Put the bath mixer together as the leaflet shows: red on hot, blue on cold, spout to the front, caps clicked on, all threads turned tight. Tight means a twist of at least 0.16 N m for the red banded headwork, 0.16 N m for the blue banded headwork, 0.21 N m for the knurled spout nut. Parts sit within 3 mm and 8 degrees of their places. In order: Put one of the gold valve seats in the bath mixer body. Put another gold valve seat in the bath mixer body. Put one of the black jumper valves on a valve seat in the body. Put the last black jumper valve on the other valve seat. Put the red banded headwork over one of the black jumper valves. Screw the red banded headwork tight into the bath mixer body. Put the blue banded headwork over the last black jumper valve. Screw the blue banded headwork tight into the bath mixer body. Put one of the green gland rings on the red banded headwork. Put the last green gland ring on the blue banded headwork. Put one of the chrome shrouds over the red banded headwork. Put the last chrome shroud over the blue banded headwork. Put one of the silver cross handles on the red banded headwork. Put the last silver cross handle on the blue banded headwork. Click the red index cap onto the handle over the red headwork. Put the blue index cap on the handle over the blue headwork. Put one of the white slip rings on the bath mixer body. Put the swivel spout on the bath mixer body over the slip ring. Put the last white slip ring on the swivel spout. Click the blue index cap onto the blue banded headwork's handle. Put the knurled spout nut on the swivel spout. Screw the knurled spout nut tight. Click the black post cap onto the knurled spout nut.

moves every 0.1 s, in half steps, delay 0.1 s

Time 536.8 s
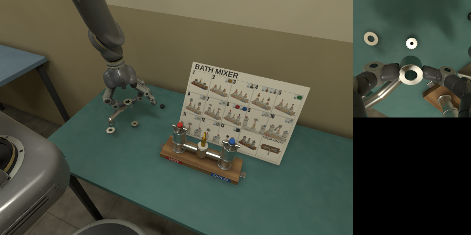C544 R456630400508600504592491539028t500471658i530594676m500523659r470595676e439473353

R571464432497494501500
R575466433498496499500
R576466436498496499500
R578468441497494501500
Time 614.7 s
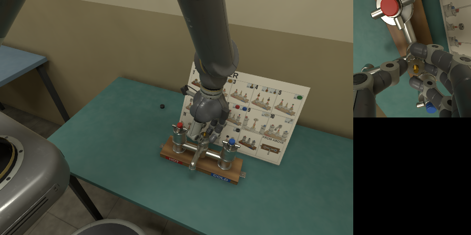C544 R525627359500600501578500562024t500481674i530505673m500529679r470506673e484478317

R503498503500610500500
R503498503500612500500
R504498501500612500500e478500534
R504498501500612500500t500521491
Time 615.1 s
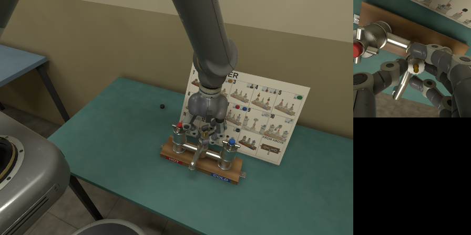C544 R524627360501600500598500482024t500481674i530505673m500529679r470506673e478477326

R504498500500612500500
R506498500500612500500
R509498504500612500500
R512498503498614499500t500519492r500501501e478506539
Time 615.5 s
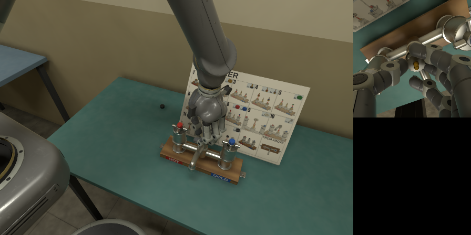C544 R524627361500600500552500415023t500482674i530503672m500528679r470506673e473477334

R512498498498614499500i500503502
R507500494500614500500t500518493i500503502m500474492
R511500494499612497500m500476492r500501501
R508500490499596497500t500517493i500507503r500502501
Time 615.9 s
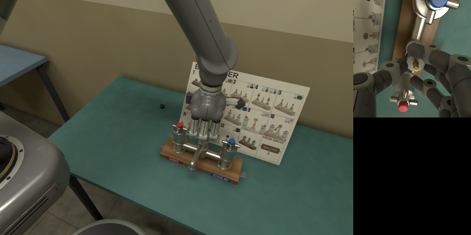C544 R525626362500600499460499408024t500480675i530504673m500528680r470507674e467480345

R503500493500572500500t500516493m500477492
R504500489500540500500t500515494i500502501m500479493
R504500489500516500500i500504502r500502501
Rt500514494i500505502
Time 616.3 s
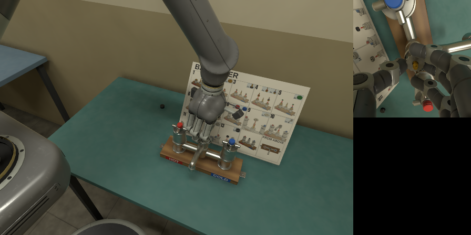C544 R525626362500600500433500426023t500480675i530504673m500527679r470509674e464481349

Rm500480493
R502500490t500511496m500484495r500501500
Rt500504499i500502501m500494499r500500499
Rt500499500i500501500m500501500r500500499
Rt500499500i500502500m500502500r500502500
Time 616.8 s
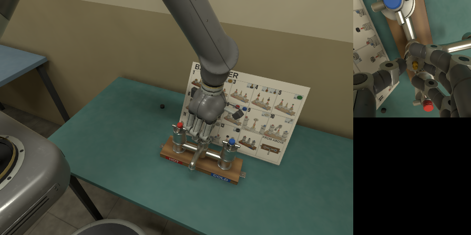C544 R525626362500600500432500426026t500478676i530504673m500527680r470510674e464481349

Rt500498499i500504500m500503499r500504500
Rt500498499i500505500m500504500r500505501
Rt500491499i500518503m500508499r500515502
Rt500490499i500520504m500504499r500515503
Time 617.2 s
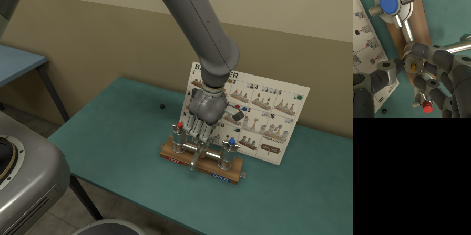C544 R526627361500600500432500427035t500473676i530511673m500532679r470516675e464481348

Ri500518504m500499499r500513502
Rt500497500
Rt500500501i500505502r500504501
Rt500502501i500503501m500498500
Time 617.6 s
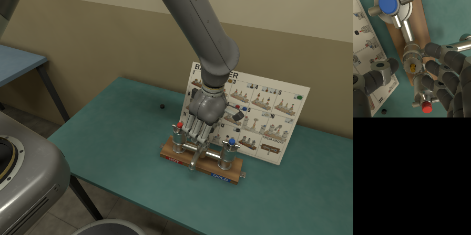C544 R526627361500600500432500427042t500466675i530528677m500531678r470528677e464481348

hold
Rt500501500
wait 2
R500494500
R500486500
R500478500
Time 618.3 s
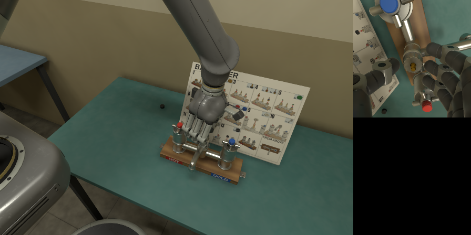C544 R526625361500600500432500427039t500468676i530530678m500530678r470530678e464480348

R500472500
R500476500
R499484497
R500492500
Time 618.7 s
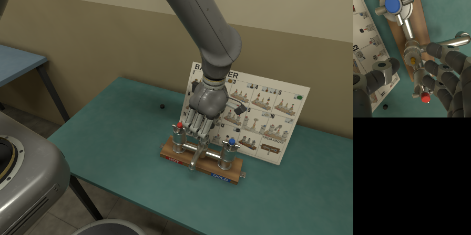C544 R526620360500600500432500427039t500468676i530530678m500530678r470530678e461477347

R500496500
hold
R500500500
Ri500501500r500501500
Rt500493503i500512503m500507502r500512503
Rt500474506i500538505m500526505r500538505
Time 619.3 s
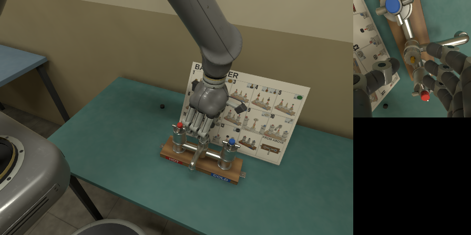C544 R526620361500600500432500427041t500467676i530532679m500531679r470532679e461477347

Rt500455504i500573492m500541503r500573492
Rt500450499i500579478m500551498r500579478
Rt500460494i500557476m500538495r500557476
Rr500528483
